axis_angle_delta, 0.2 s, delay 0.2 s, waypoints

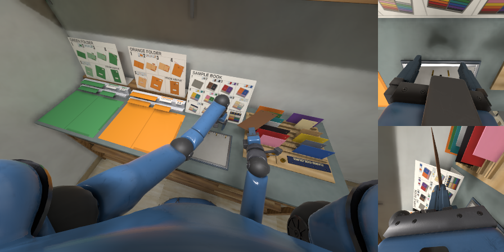R 485 -302 186, 95 -21 -25, -31 -36 -88, 1. L 601 -140 63, 9 -2 -100, -41 -91 -2, 94. Base. Camera 103 4 731, 58 3 -81, 6 -100 0

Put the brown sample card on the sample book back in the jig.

right position: -7.0 7.6 -2.9; rotation: 0.60 0.00 0.80 13.5; gripper: 0.0
left position: -0.1 0.0 -0.1; rotation: -0.30 -0.36 0.88 0.4
base: 0.0 0.0 0.0
